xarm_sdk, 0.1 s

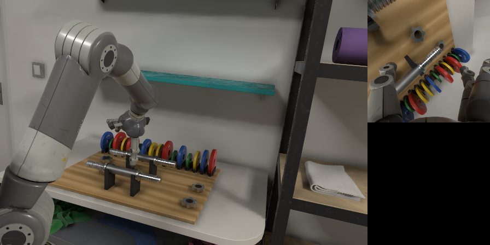R 620 112 138, 31 45 -84, 43 72 55, 152, tips 0 -92 175, 30 125 157, 0 90 178, -30 125 157. Base. Camera -299 -486 522, 91 34 -24, 37 -92 9
arm.set_servo_cartesian([620.4, 112.1, 137.6, 146.8, 1.6, 148.1])
arm.set_gripper_position(850)
arm.move_thumb(0.0, -92.5, 175.5)
arm.move_index(30.3, 124.8, 156.9)
arm.move_middle(0.0, 90.2, 178.2)
arm.move_ring(-30.3, 124.9, 156.9)
base.move(0.0, 0.0, 0.0)

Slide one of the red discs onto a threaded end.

arm.set_servo_cartesian([614.7, 160.5, 140.4, 147.0, 1.1, 146.6])
arm.move_thumb(0.0, -92.6, 175.4)
arm.move_middle(0.0, 90.1, 178.2)
arm.move_ring(-30.3, 124.8, 156.9)
